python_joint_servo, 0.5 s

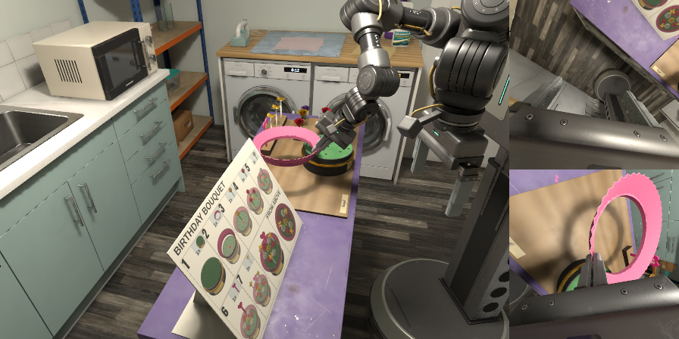R joints 110 -8 -125 100 -74 -9 -43, 559 -75 139, 47 -28 -83, 71 -43 55, 1. L joints -33 139 39 101 -75 38 136, 486 405 348, 0 0 -100, 0 -100 0, 110. Torso joints 803. Camera 831 871 739, -7 -82 -57, -99 11 -4
right.servo_j([1.922, -0.146, -2.176, 1.740, -1.297, -0.162, -0.751])
right.gripper.move(0.001)
left.servo_j([-0.576, 2.432, 0.674, 1.763, -1.310, 0.655, 2.378])
left.gripper.move(0.110)
torso.move(0.803)

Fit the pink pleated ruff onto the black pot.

right.servo_j([2.025, -0.177, -2.204, 2.228, -1.282, -0.197, -0.287])
right.gripper.move(0.000)
left.servo_j([-0.574, 2.431, 0.674, 1.763, -1.312, 0.655, 2.376])
